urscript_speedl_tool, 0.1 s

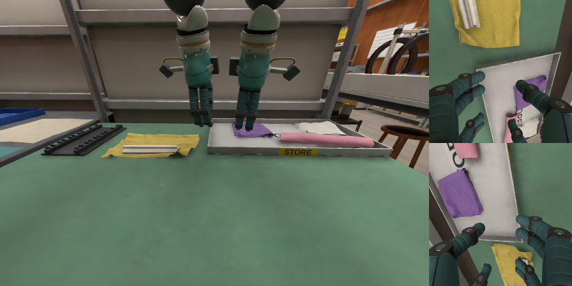R 76 108 372, 0 94 35, -20 34 -92, 47, tips 0 -33 145, 12 32 147, -12 31 146. L -18 105 392, 13 94 32, 15 -34 93, 47, tips 0 33 145, 12 -32 146, -12 -32 146. Base. Head 0 26. Camera 212, 0 44 90, 100 0 0

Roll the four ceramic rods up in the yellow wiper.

speedl(in_tool([0.000, 0.000, 0.000, 0.00, 0.00, 0.00]), a=5) # right
rq_move(158) # right
set_thumb([0.000, 0.000, 0.000]) # right
set_index([0.000, 0.000, 0.000]) # right
set_middle([0.000, 0.000, 0.000]) # right
speedl(in_tool([0.000, 0.000, 0.000, 0.00, 0.00, 0.00]), a=5) # left
rq_move(157) # left
set_thumb([0.000, 0.000, 0.000]) # left
set_index([0.000, 0.000, 0.000]) # left
set_middle([0.000, 0.000, 0.000]) # left
set_base([-0.013, 0.162, 0.01])
set_head([0.00, 0.00])
